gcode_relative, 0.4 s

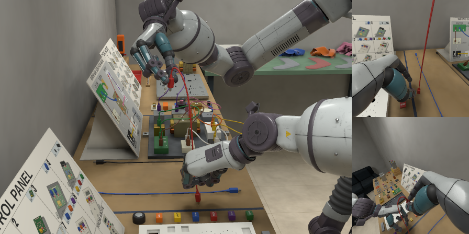R 634 171 338, -45 55 -71, 77 64 0, 0, tips 21 44 153, 24 73 155, 9 55 83. L 556 251 89, 3 -53 -85, -100 -9 2, 12, tips 21 -35 153, 23 -80 155, 9 -55 93. Base. Camera 658 1147 582, -4 -94 -34, -100 5 0

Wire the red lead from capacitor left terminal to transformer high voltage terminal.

T1 G91 G1 X0.0 Y0.0 Z0.0 A0.0 B0.0 C0.0 S0.5
T2 G91 G1 X6.5 Y-10.9 Z-17.0 A-0.7 B1.6 C-14.4 S12.3
